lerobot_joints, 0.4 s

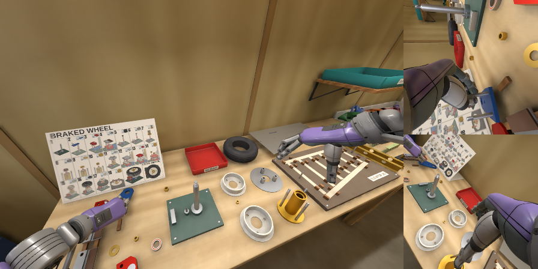R joints 57 64 -7 120 89 -89 -6, 424 -267 1106, 0 0 -100, 71 70 0, 96, tips 15 -12 123, 21 106 124, 4 106 125, -13 107 122. L joints -8 55 2 126 21 -28 -34, 429 317 884, 68 39 -62, -50 86 0, 1, tips 15 -38 124, 24 -54 125, 6 -53 125, -10 -43 56. Torso joints 464. Base. Head 1 33. Camera 160 2 1373, 84 2 -54, 2 -100 0
{"right_j1.pos": 56.7, "right_j2.pos": 64.5, "right_j3.pos": -7.5, "right_j4.pos": 119.8, "right_j5.pos": 89.0, "right_j6.pos": -88.8, "right_j7.pos": -5.7, "right_grip.pos": 100, "right_thumb_x.pos": 15.0, "right_thumb_y.pos": -12.1, "right_thumb_z.pos": 123.0, "right_index_x.pos": 21.1, "right_index_y.pos": 105.7, "right_index_z.pos": 124.2, "right_middle_x.pos": 4.0, "right_middle_y.pos": 106.4, "right_middle_z.pos": 125.3, "right_ring_x.pos": -12.5, "right_ring_y.pos": 106.8, "right_ring_z.pos": 121.6, "left_j1.pos": -7.9, "left_j2.pos": 54.7, "left_j3.pos": 2.3, "left_j4.pos": 125.8, "left_j5.pos": 20.8, "left_j6.pos": -27.9, "left_j7.pos": -34.2, "left_grip.pos": 1, "left_thumb_x.pos": 15.2, "left_thumb_y.pos": -38.2, "left_thumb_z.pos": 123.8, "left_index_x.pos": 24.3, "left_index_y.pos": -54.5, "left_index_z.pos": 125.5, "left_middle_x.pos": 6.4, "left_middle_y.pos": -53.4, "left_middle_z.pos": 125.2, "left_ring_x.pos": -10.0, "left_ring_y.pos": -42.9, "left_ring_z.pos": 56.1, "t1.pos": 464.5, "forward.pos": 0.0, "left.pos": 0.0, "turn_left.pos": 0.0, "pan.pos": 1.1, "tilt.pos": 32.8}

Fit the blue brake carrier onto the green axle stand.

{"right_j1.pos": 56.6, "right_j2.pos": 64.5, "right_j3.pos": -7.3, "right_j4.pos": 119.8, "right_j5.pos": 89.0, "right_j6.pos": -88.8, "right_j7.pos": -5.7, "right_grip.pos": 100, "right_thumb_x.pos": 14.9, "right_thumb_y.pos": -12.0, "right_thumb_z.pos": 123.1, "right_index_x.pos": 21.1, "right_index_y.pos": 105.6, "right_index_z.pos": 124.2, "right_middle_x.pos": 3.9, "right_middle_y.pos": 106.3, "right_middle_z.pos": 125.3, "right_ring_x.pos": -12.6, "right_ring_y.pos": 106.7, "right_ring_z.pos": 121.6, "left_j1.pos": -10.4, "left_j2.pos": 54.3, "left_j3.pos": 3.4, "left_j4.pos": 127.3, "left_j5.pos": 19.9, "left_j6.pos": -27.1, "left_j7.pos": -34.4, "left_grip.pos": 0, "left_thumb_x.pos": 17.1, "left_thumb_y.pos": -56.7, "left_thumb_z.pos": 116.3, "left_index_x.pos": 21.2, "left_index_y.pos": -43.5, "left_index_z.pos": 121.0, "left_middle_x.pos": 5.6, "left_middle_y.pos": -44.9, "left_middle_z.pos": 120.3, "left_ring_x.pos": -10.0, "left_ring_y.pos": -42.6, "left_ring_z.pos": 56.1, "t1.pos": 464.5, "forward.pos": 0.1, "left.pos": 0.0, "turn_left.pos": 0.0, "pan.pos": 1.3, "tilt.pos": 32.7}
